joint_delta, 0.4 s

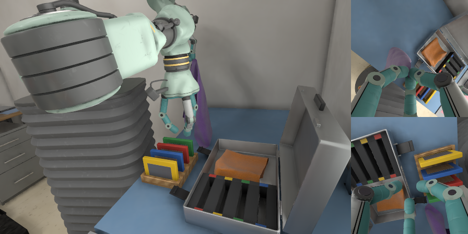R joints 88 50 -81 130 -127 119 102, 381 -213 992, 0 0 -100, -46 89 0, 27, tips 0 -22 146, 19 11 146, -19 11 147. L joints 101 33 -64 136 -134 131 24, 395 104 1142, 41 -13 -90, 77 -48 42, 0, tips 0 7 146, 9 -4 147, -6 -2 147. Torso joints 375. Base. Camera 444 -685 1204, -16 92 -35, 99 13 -11

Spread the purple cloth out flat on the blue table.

Rt500500500i500500500m500501499 L395579428433438387404499t500490494i486507492m515507490 B500500500
